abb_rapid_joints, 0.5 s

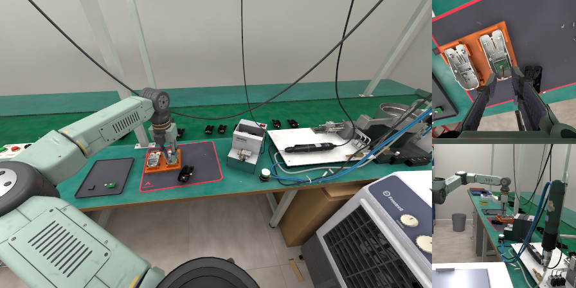R joints -64 104 88 98 76 90 -19, 725 125 35, -1 -1 -100, -27 -96 1, 27. Torso joints 560. Base. Camera 239 -10 508, 75 -9 -66, -12 -99 0
MoveAbsJ [-64.3,103.6,88.3,98.2,75.7,89.8,-18.6], vmax, fine, tool0;
g_MoveTo 27.0;
Set_torso [560.1];
Set_base [0.0,0.0,0.0];

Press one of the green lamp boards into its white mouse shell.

MoveAbsJ [-59.4,104.6,90.8,93.7,75.5,88.2,-36.3], vmax, fine, tool0;
Set_base [0.1,0.2,0.0];
